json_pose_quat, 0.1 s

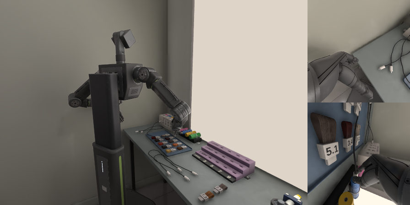R 435 -278 55, 70 -33 -63, 40 91 -3, 2, tips 14 29 104, 13 50 106, 5 38 53, -8 36 47, -18 35 43. L 261 232 140, 9 -65 -75, -57 -65 50, 81, tips 13 10 103, 18 -89 104, 3 -90 105, -11 -90 102, -24 -88 86. Base. Camera -735 -809 574, 81 56 -19, 56 -83 -2
{"right": {"position": [0.435, -0.278, 0.055], "rotation": [0.419, 0.180, 0.884, -0.102], "gripper": 0.002, "thumb": [0.014, 0.029, 0.104], "index": [0.013, 0.050, 0.106], "middle": [0.005, 0.038, 0.053], "ring": [-0.008, 0.036, 0.047], "little": [-0.018, 0.035, 0.043]}, "left": {"position": [0.261, 0.232, 0.140], "rotation": [0.319, 0.898, -0.266, 0.144], "gripper": 0.081, "thumb": [0.013, 0.010, 0.103], "index": [0.018, -0.089, 0.104], "middle": [0.003, -0.090, 0.105], "ring": [-0.011, -0.090, 0.102], "little": [-0.024, -0.088, 0.086]}, "base": [0.000, 0.000, 0.000]}

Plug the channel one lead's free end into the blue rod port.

{"right": {"position": [0.433, -0.276, 0.055], "rotation": [0.419, 0.184, 0.883, -0.103], "gripper": 0.000, "thumb": [0.012, 0.043, 0.099], "index": [0.016, 0.033, 0.099], "ring": [-0.009, 0.037, 0.047]}}
